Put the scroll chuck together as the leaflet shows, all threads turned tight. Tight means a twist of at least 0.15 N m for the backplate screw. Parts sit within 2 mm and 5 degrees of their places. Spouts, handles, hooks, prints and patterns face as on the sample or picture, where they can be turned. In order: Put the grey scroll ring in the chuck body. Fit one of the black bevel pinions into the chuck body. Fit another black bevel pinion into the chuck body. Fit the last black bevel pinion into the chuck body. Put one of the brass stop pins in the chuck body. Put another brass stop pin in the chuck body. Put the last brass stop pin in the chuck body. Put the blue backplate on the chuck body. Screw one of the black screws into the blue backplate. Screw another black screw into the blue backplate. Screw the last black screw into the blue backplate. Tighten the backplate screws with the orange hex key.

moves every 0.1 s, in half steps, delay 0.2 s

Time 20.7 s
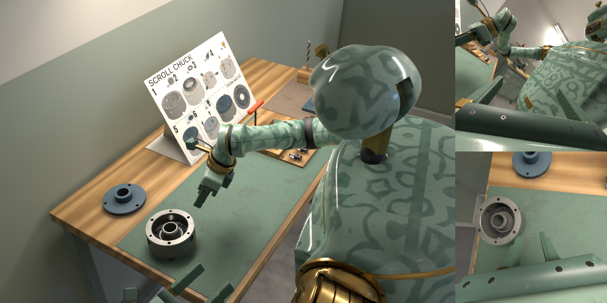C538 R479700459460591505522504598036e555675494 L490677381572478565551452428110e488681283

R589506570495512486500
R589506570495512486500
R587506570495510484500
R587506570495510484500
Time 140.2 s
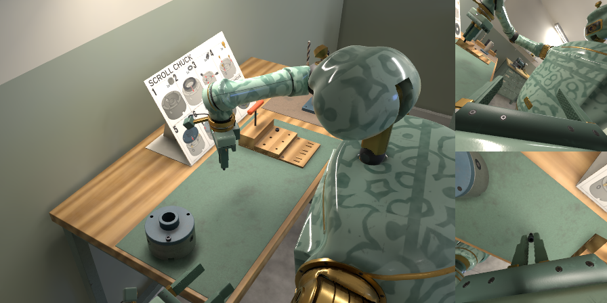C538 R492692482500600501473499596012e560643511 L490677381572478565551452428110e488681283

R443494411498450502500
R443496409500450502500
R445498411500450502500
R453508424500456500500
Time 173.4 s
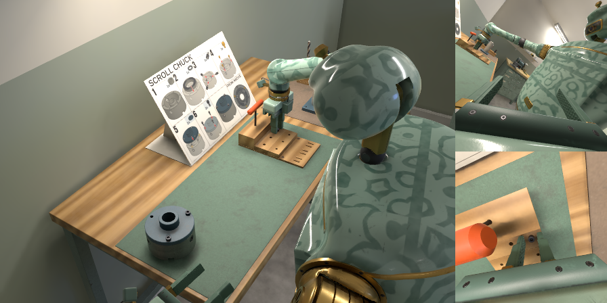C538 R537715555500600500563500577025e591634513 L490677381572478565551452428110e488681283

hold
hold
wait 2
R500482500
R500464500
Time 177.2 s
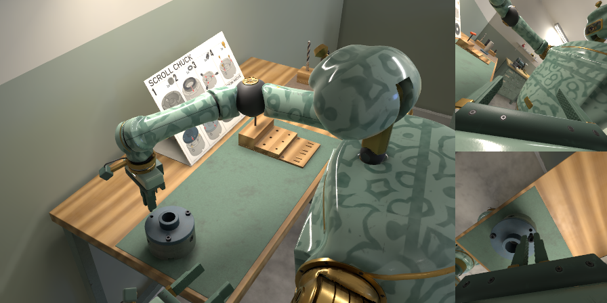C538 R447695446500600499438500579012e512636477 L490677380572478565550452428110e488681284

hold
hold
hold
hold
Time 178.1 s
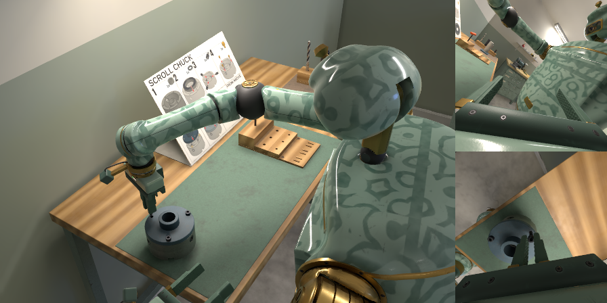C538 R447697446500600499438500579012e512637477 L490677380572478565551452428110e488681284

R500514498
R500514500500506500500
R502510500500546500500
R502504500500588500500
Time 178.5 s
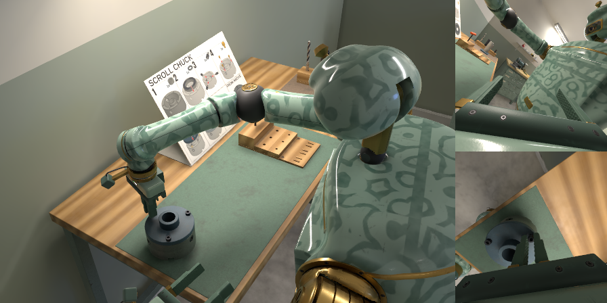C538 R447701446500600499439500579012e512639477 L490677381572478565551452428110e488681284

R502500500500608500500
R502502500502612500500e496476498
R502502500502614500500
R502502500500616500500
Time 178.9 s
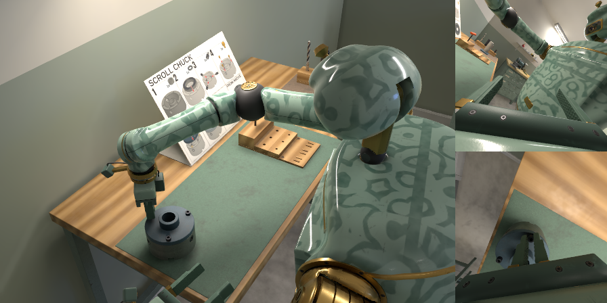C538 R447701446500600499496501600012e512638477 L490677381572478565551452428110e488681284

R502500500500614500500
R502500502500612500500e496476496
R502500502500614500500
R502500502500614500500
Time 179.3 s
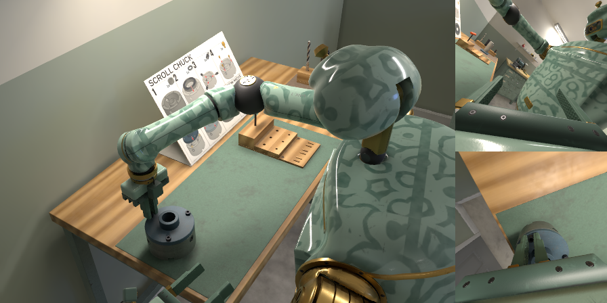C538 R447701446500600499571501570012e511634477 L490677381572478565551452428110e488681284

R502500502502614498500
R502500502502614498500e493474489
R502500502502614500500
R502500502500614500500
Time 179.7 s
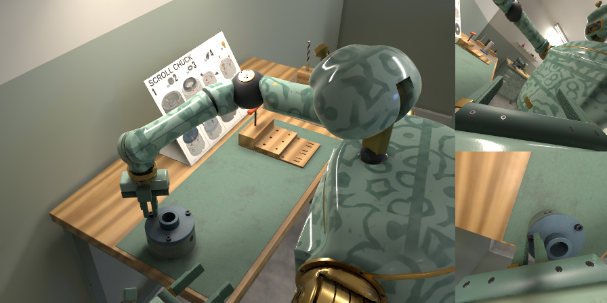C538 R447702446500600499600500495012e511629476 L490677380572478565551452428110e488681283

R502500502500614500500e495478490
R502500502500614500500
R502500502502614500500
R502500502502614500500
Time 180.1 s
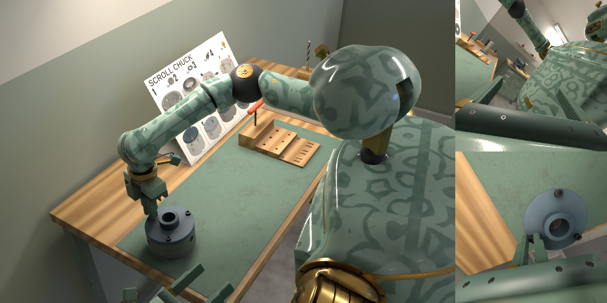C538 R447702446500600499564499423012e510624474 L490677380572478565551452428110e488681283

R502500502500614500500e498494496
R502500502500614500500
R502500502500614500500e500504502
R502500502500614500500
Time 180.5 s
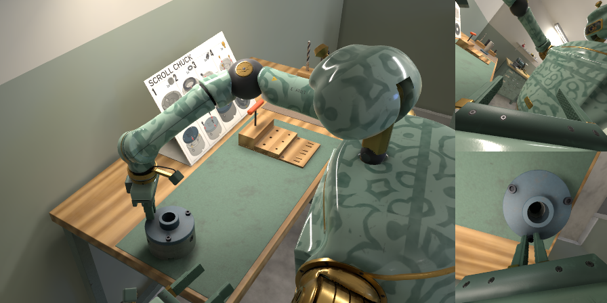C538 R447702446500600499486499401012e509620472 L490677380572478565551452428110e488681284

R502500502500614500500e500502502
R502500502502614500500e500510504
R502500504502614500500
R502500504500598500500e500502502
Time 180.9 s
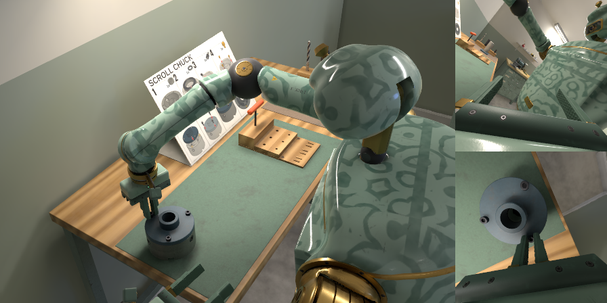C538 R447702445500600499417499444012e509620472 L490677380572478565551452428110e488681284

R502500504500520500500
R502500502500438500510
R502500502500394500508
R502500502500384500500
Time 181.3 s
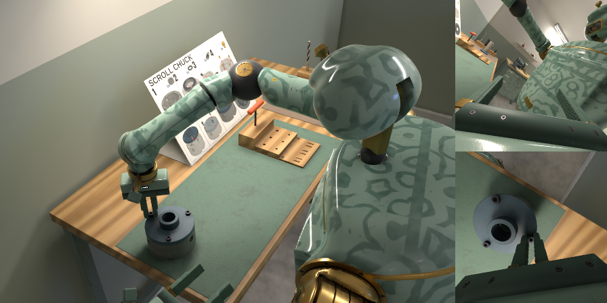C538 R447702445499600499402499479012e509621473 L490677380572478565551452428110e488681284

R500500500500384500500
R500498498500384500500
R500498498500384500500
R502498500500384500500e502516504
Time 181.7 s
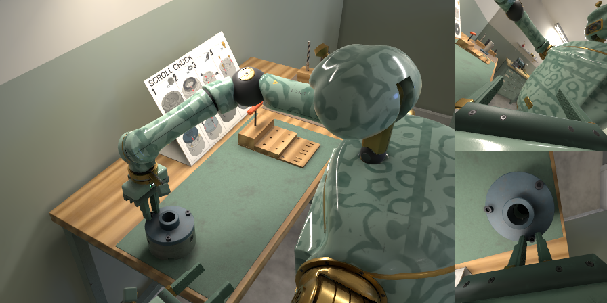C538 R447702446500600499449499414020e511627475 L490677381572478565551452428110e488681284

R502500500500386500500
R500498500500386500500
R500500500500386500500
R500500500500386500500
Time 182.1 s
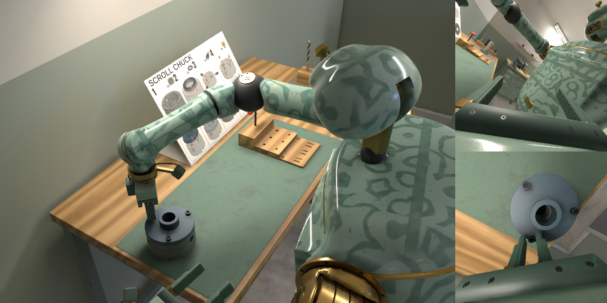C538 R447702446500600499530499405020e511632476 L490677381572478565551452428110e488681284

R502500500500386500500
R500498500500384500500
R500498500500386500500
R502500498500386500500e502514500
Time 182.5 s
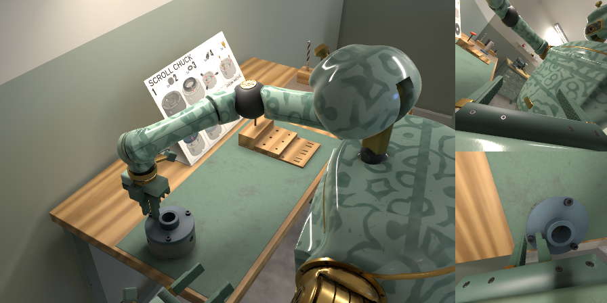C538 R447702446500600499591499458020e512637477 L490677381572478565551452428110e488681284

R502498500500384502500
R500498500500384500500
R500500500500386500500
R500500498500386500500
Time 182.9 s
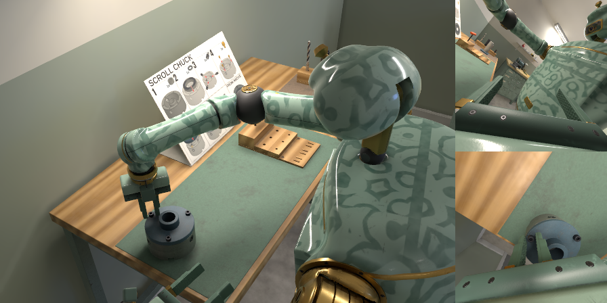C538 R447702446500600500592500539020e512640477 L490677380572478565551452428110e488681284

R502500500500386500500
R502498500500386500500
R500498500500386500500
R500498498498384500500
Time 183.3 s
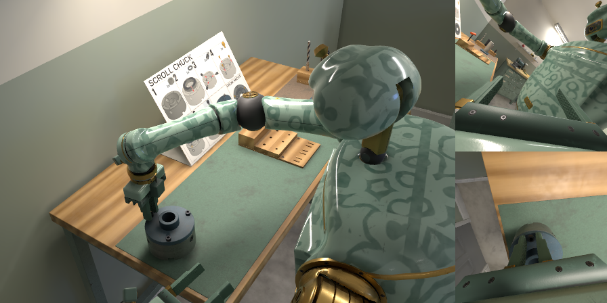C538 R447702446500600500533500594020e513645476 L490677381572478565551452428110e488681283

R500500498498386500500e502510498
R502500500500394500500
R502498500500432500500
R500498500500474500500
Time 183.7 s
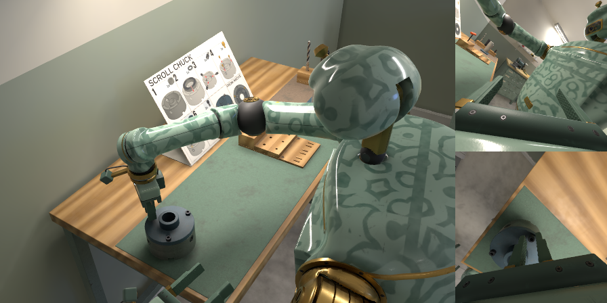C538 R447702446500600499453501588020e513648475 L490677381572478565551452428110e488681283

R500498500
R500500500500500500500
hold
hold
R502498500500546500480
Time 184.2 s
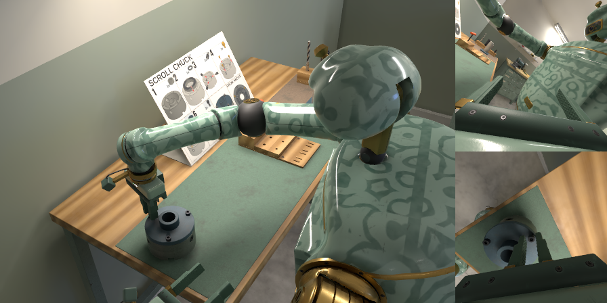C538 R447701446500600499436501576020e513649475 L490677381572478565551452428110e488681283

R502498500500592500500
R502498500500614502500
R502500500500616500500
R502500500500616500500
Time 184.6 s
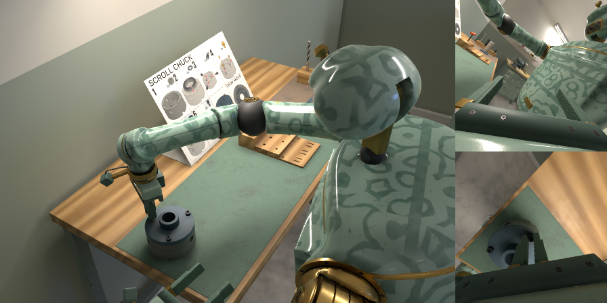C538 R447701446500600499463501593011e513648475 L490677381572478565551452428110e488681284

R502500500502616500500
R502500500500614500500
R502500500500614500500
R502500500500614500500e494476501
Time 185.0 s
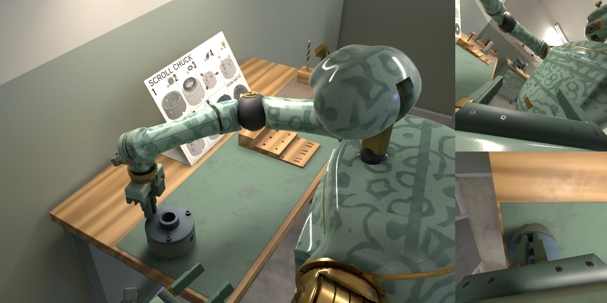C538 R447701446499600500545501590011e513645476 L490677381572478565551452428110e488681284

R502500500500616498500
R502500500500614498500
R502500500500614500500
R502500500500614500500
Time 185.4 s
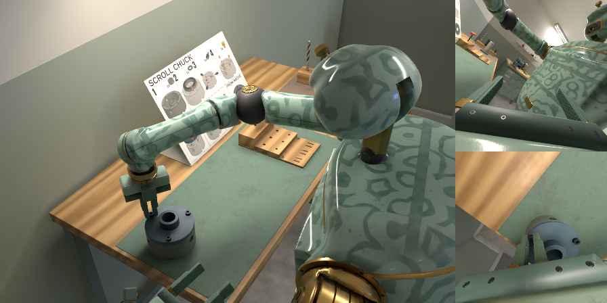C538 R447701446500600499596500527011e512640477 L490677381572478565551452428110e488681284

R502500500500614500500
R502500500500614498500
R502500500500614498500e496474496
R502500500500614500500
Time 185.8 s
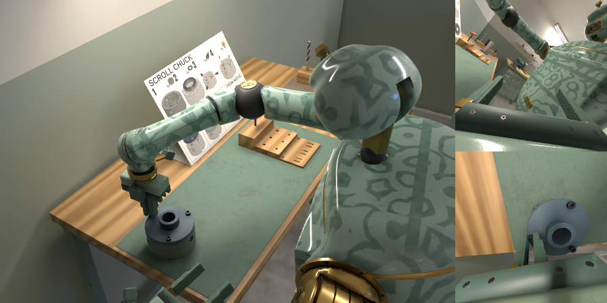C538 R447701446500600499585500447011e512637477 L490677380572478565551452428110e488681284

R502500500502614500500
R502500502500614500500
R502500502500616500500
R502500502500614500500
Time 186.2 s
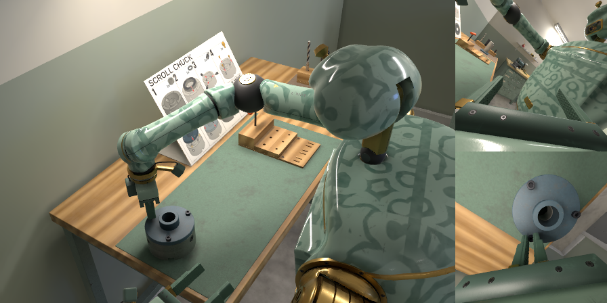C538 R447701446500600499518499402011e511632476 L490677381572478565551452428110e488681284

R502500502500614500500e495472492
R502500502502614498500
R502500502502614498500
R502500502500614500500
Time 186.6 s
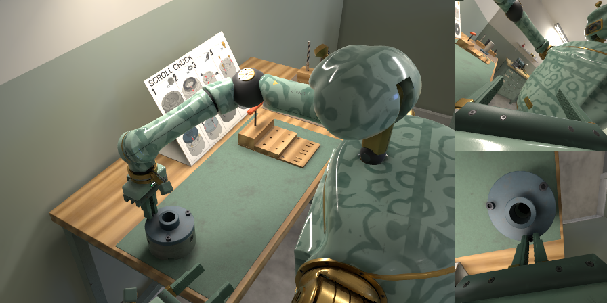C538 R447702446499600499439499421011e510627475 L490677380572478565551452428110e488681283

R502500502500600500500
R502500502502522500500
R502500502502438500510
R502500502500394500509e503518508
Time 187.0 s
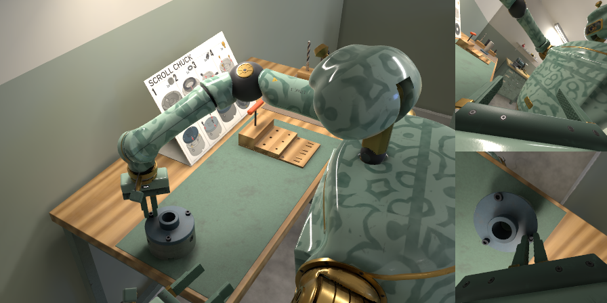C538 R447702446500600498401500489011e510622473 L490677380572478565551452428110e488681284

R502500500500384500500
R500498498500384500500
R500500498500384500500
R500500500500386500500
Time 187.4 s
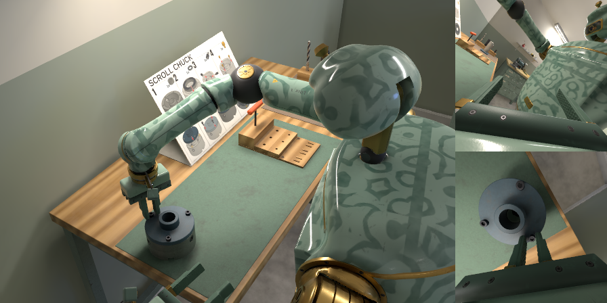C538 R447702446500600499425499434020e510625475 L490677381572478565551452428110e488681284

R502500500500386500500
R502498500500386500500
R500498500500384500500
R500500500500386500500e500516500
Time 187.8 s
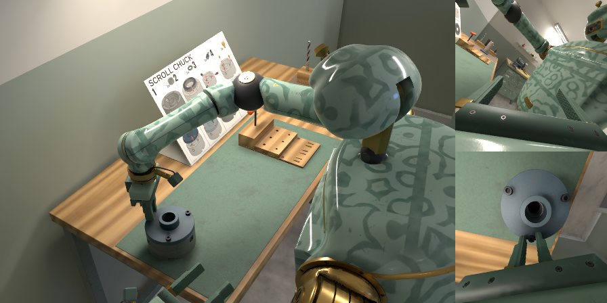C538 R447702446500600499498499400020e511631476 L490677381572478565551452428110e488681284

R500500500500386500500
R500498500500386500500
R502500500500386500500
R502500500500386500500
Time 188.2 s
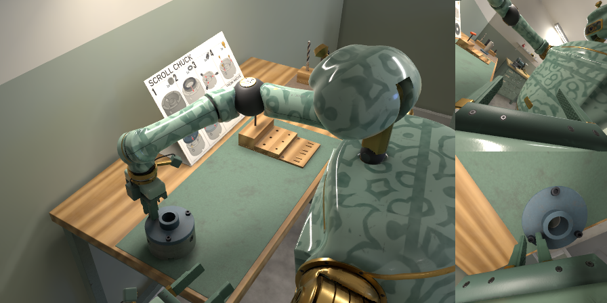C538 R447702446500600499573499432020e512635477 L490677381572478565551452428110e488681284

R500500500500384500500
R500498500500386500500
R502500498500386500500
R500498498500386500500e502510498
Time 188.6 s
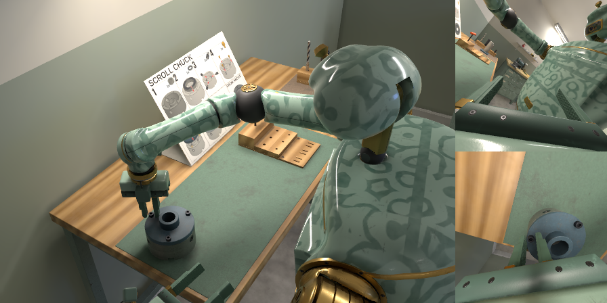C538 R447702446500600499600500509020e512640477 L490677381572478565551452428110e488681283

R500500500500386500500
R500498500498386500500
R502500500498384500500
R502500500500386502500
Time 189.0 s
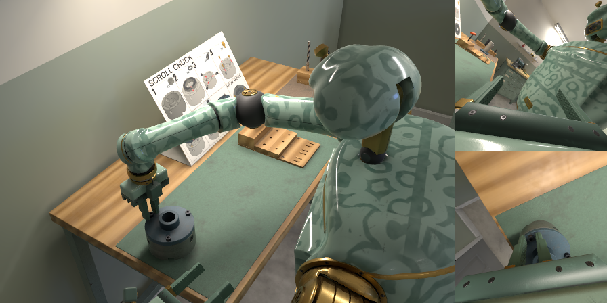C538 R447702446500600500561500579020e512643476 L490677381572478565551452428110e488681284

R500500498500386502500
R500498500500386500500
R500498500500392500500
R502500500500430500500
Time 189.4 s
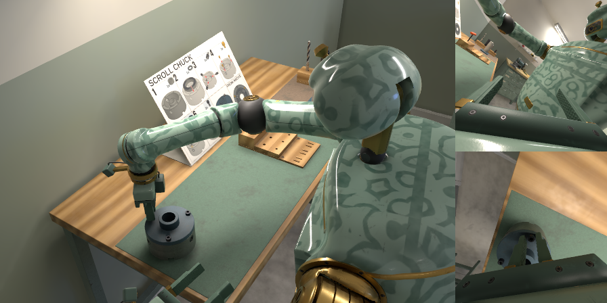C538 R447702446500600500482500598020e513648476 L490677381572478565551452428110e488681284

hold
hold
hold
R500500500500546500480
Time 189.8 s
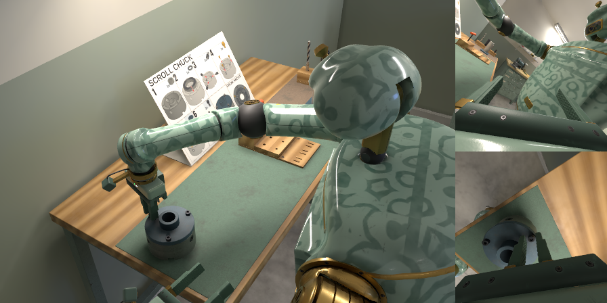C538 R447702446500600500435500576020e514650475 L490677381572478565551452428110e488681284

R500498500500592500500
R500498500500614500500e499478506
R502498500500614500500
R502498500500614500500
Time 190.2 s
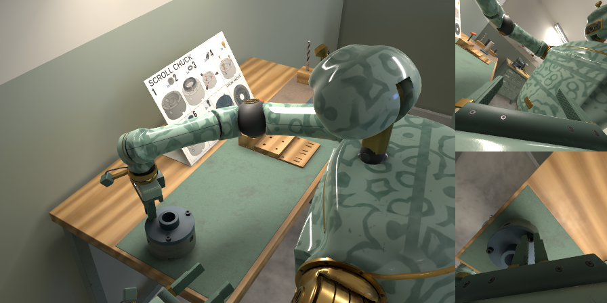C538 R447702446500600499463500593012e513649475 L490677381572478565551452428110e488681284

R502498500500616500500
R502498500500616500500
R502498500500614500500
R502498500502614500500
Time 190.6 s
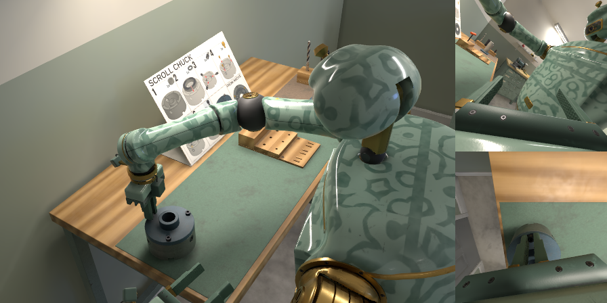C538 R447702446500600499544501590012e513645476 L490677381572478565551452428110e488681284

R502498500502614500500
R502498500500614500500e494474501
R502498500500614500500
R502498500500616500500
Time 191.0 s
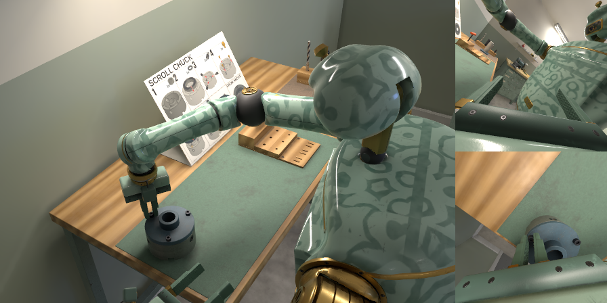C538 R447702446500600500596500528012e512641477 L490677381572478565551452428110e488681284

R502498500500616500500
R502498500500614500500
R502498500500614500500
R502498500500616500500
